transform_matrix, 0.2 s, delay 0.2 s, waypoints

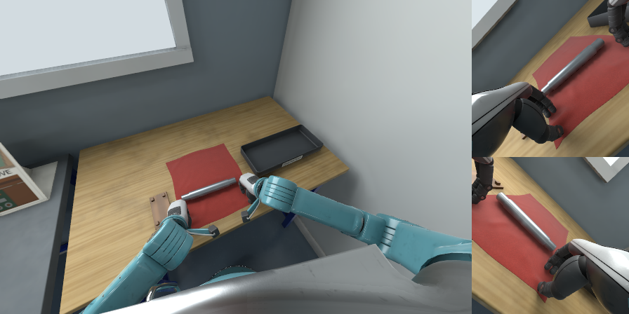R 370 -107 865, 0 0 -100, 97 22 0, 26, tips 15 26 124, 21 67 125, 4 67 125. L 321 104 865, 0 0 -100, -97 -23 0, 27, tips 15 -25 124, 21 -67 125, 4 -67 125. Base. Head -12 52. Camera 124 -15 1409, 61 -12 -78, -20 -98 0
right matrix: -0.224 0.975 0.002 0.370 0.975 0.224 0.004 -0.107 0.003 0.002 -1.000 0.865; gripper: 0.026; thumb: 0.015 0.026 0.124; index: 0.021 0.067 0.125; middle: 0.004 0.067 0.125
left matrix: 0.229 -0.973 0.003 0.321 -0.973 -0.229 -0.001 0.104 0.002 -0.003 -1.000 0.865; gripper: 0.027; thumb: 0.015 -0.025 0.124; index: 0.021 -0.067 0.125; middle: 0.004 -0.067 0.125
base: 0.000 0.000 0.000
head: -0.202 0.900

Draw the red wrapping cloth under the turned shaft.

right matrix: -0.224 0.974 0.000 0.374 0.974 0.224 0.003 -0.108 0.002 0.001 -1.000 0.863; gripper: 0.013; thumb: 0.015 0.033 0.125; index: 0.021 0.058 0.126; middle: 0.004 0.061 0.125
left matrix: 0.228 -0.974 0.000 0.326 -0.974 -0.228 0.001 0.105 -0.001 -0.001 -1.000 0.863; gripper: 0.015; thumb: 0.015 -0.031 0.124; index: 0.021 -0.059 0.126; middle: 0.004 -0.060 0.125
